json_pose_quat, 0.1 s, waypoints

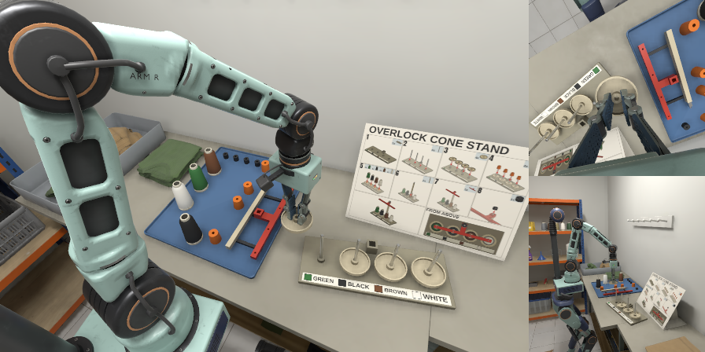R 340 -204 198, 0 1 -100, 34 94 1, 18. Base. Camera -94 -318 757, 67 29 -68, 29 -95 -11
{"arm": {"position": [0.340, -0.204, 0.198], "rotation": [0.000, 0.174, 0.985, 0.006], "gripper": 0.018}, "base": [0.000, 0.000, 0.000]}

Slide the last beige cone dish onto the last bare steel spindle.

{"arm": {"position": [0.338, -0.262, 0.176], "rotation": [0.001, 0.188, 0.982, 0.002], "gripper": 0.000}}
